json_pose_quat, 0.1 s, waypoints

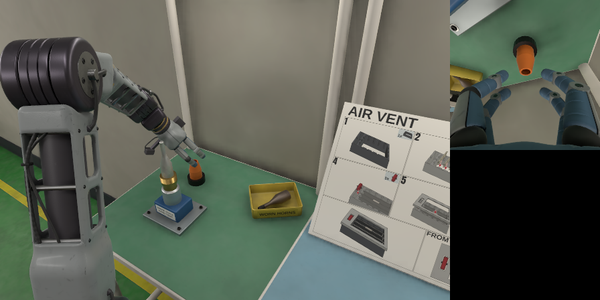R 858 222 111, 48 -20 -85, 40 92 0, 54, tips 18 -35 146, 18 35 146, -18 34 147, -18 -34 146. Camera 241 -374 684, 66 50 -55, 57 -82 -6
{"arm": {"position": [0.858, 0.222, 0.111], "rotation": [0.268, 0.195, 0.942, -0.053], "gripper": 0.054, "thumb": [0.018, -0.035, 0.146], "index": [0.018, 0.035, 0.146], "middle": [-0.018, 0.034, 0.147], "ring": [-0.018, -0.034, 0.146]}}

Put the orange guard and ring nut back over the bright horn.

{"arm": {"position": [0.866, 0.220, 0.085], "rotation": [0.265, 0.200, 0.942, -0.054], "gripper": 0.053, "middle": [-0.018, 0.034, 0.146]}}
